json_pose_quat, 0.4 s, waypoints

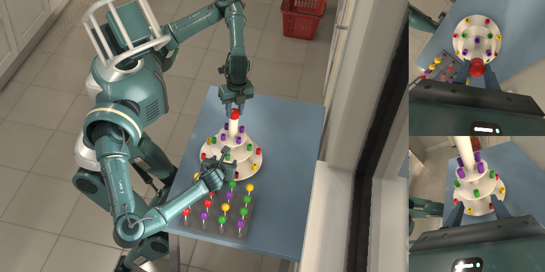R 383 -73 142, 5 86 -51, 100 -5 0, 61. L 386 62 249, 0 0 -100, 85 53 0, 32. Base. Camera 579 -1319 1577, -15 68 -72, 97 23 2
{"right": {"position": [0.383, -0.073, 0.142], "rotation": [0.341, -0.628, -0.598, -0.362], "gripper": 0.061}, "left": {"position": [0.386, 0.062, 0.249], "rotation": [0.002, -0.483, -0.875, 0.001], "gripper": 0.032}, "base": [0.000, 0.000, 0.000]}

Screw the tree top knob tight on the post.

{"left": {"position": [0.385, 0.062, 0.249], "rotation": [0.003, -0.803, -0.596, 0.000], "gripper": 0.024}}
